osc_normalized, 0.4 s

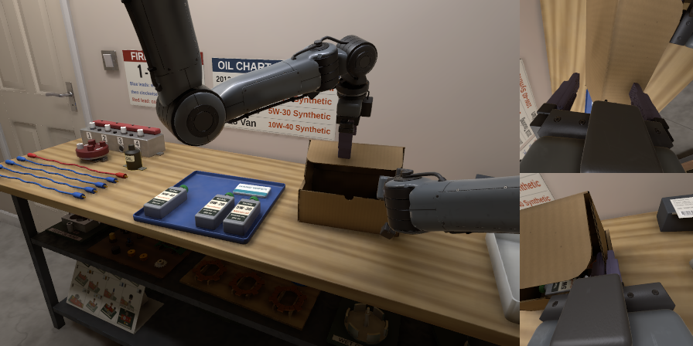R 439 -127 120, 94 -1 -34, -1 -100 -1, 7. L 450 3 218, 28 1 -96, -96 1 -28, 94. Base. Camera -361 -62 468, 87 31 -39, 34 -94 0

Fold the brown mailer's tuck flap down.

[0.000, 0.000, 0.000, 0.000, 0.000, 0.000, 0.84, 0.083, -0.002, -0.221, -0.002, 0.119, 0.000, -0.29, 0.000, 0.000, 0.000]
